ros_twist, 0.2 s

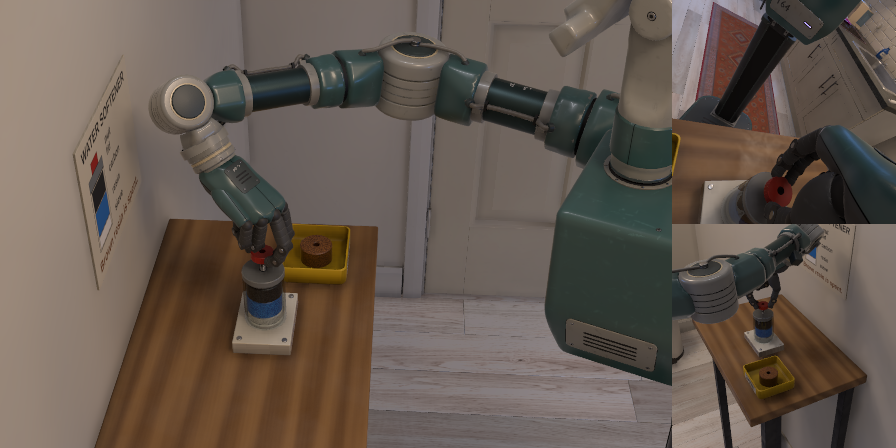R 519 100 138, -1 -1 -100, -99 12 1, 23, tips 16 28 124, 24 65 125, 6 66 125, -10 42 56, -22 41 51. Base. Camera -75 1007 985, 38 -71 -60, -88 -47 0

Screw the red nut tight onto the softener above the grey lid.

twist: {linear: {x: -0.001, y: 0.001, z: -0.006}, angular: {x: 0.00, y: 0.00, z: 0.00}}
gripper: {position: 0.008}
thumb: {thumb_x: 0.000, thumb_y: 0.000, thumb_z: 0.000}
index: {index_x: 0.000, index_y: 0.000, index_z: 0.000}
middle: {middle_x: 0.000, middle_y: 0.000, middle_z: 0.000}
ring: {ring_x: 0.000, ring_y: 0.000, ring_z: 0.000}
little: {little_x: 0.000, little_y: 0.000, little_z: 0.000}
cmd_vel: {linear: {x: 0.000, y: 0.000}, angular: {z: 0.00}}
